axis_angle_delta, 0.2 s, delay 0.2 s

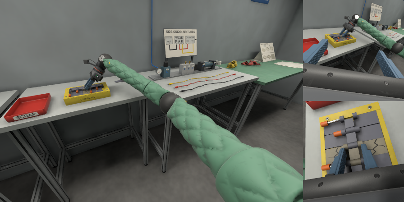R 973 144 913, -11 69 -72, 99 16 1, 35. L 512 381 1104, 81 -58 -7, -59 -81 -1, 110. Base. Camera 147 -24 1230, 82 -27 -50, -31 -95 1

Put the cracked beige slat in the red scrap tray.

right position: 0.1 0.0 -0.2; gripper: 0.0
left position: 0.0 0.0 0.0; rotation: 0.93 -0.36 0.03 0.1
base: 0.0 0.0 0.0
